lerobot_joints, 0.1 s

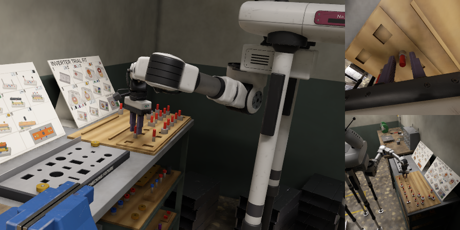R joints -73 104 91 127 79 81 57, 618 56 910, 0 0 -100, 93 -35 0, 30. Torso joints 616. Camera -30 1107 1294, 42 -87 -25, -89 -45 9
{"j1.pos": -72.5, "j2.pos": 104.1, "j3.pos": 91.0, "j4.pos": 127.0, "j5.pos": 79.1, "j6.pos": 80.8, "j7.pos": 57.3, "grip.pos": 28, "t1.pos": 616.5}

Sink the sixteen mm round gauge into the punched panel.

{"j1.pos": -72.6, "j2.pos": 104.1, "j3.pos": 90.9, "j4.pos": 127.2, "j5.pos": 79.2, "j6.pos": 80.7, "j7.pos": 57.2, "grip.pos": 0, "t1.pos": 616.5}
